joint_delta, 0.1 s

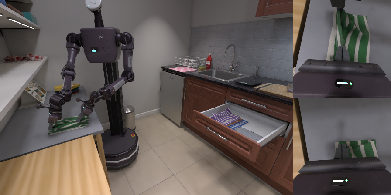R joints 29 6 -35 55 30 -80 58, 587 -219 823, 14 -41 -90, -85 -52 10, 1. L joints 9 2 -27 74 -39 -38 8, 482 -84 823, 28 -60 -75, -85 -52 10, 3. Torso joints 849. Base. Camera 1310 482 1356, -92 -8 -39, -8 100 -2

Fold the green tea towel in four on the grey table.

R483519495546512481492499 L488505496528498488505500 B500500500
